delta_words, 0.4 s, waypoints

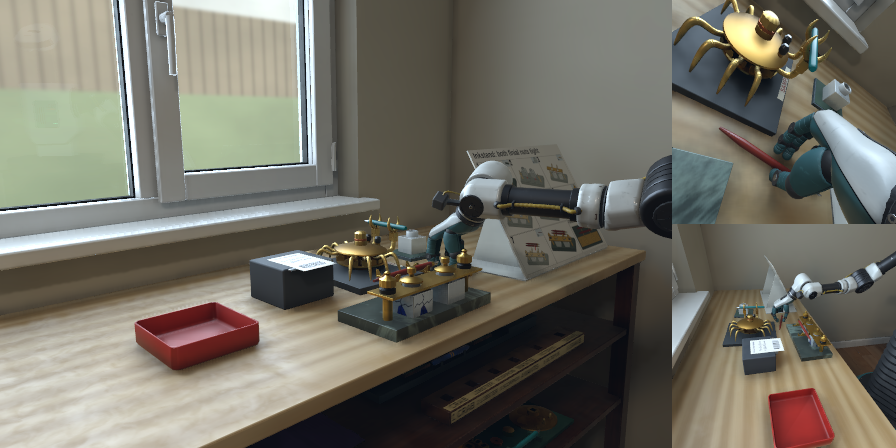R 222 301 1076, 0 100 0, -47 0 88, 18, tips 15 30 125, 24 63 125, 7 63 126, -10 41 61, -22 40 55. Base. Camera 317, 0 18 98, 100 2 0

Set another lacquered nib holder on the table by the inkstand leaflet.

R left 4 up 38 near 7 ccw 1 close 4t500501500i500499500m499498500r500501503l500500503 B500500500
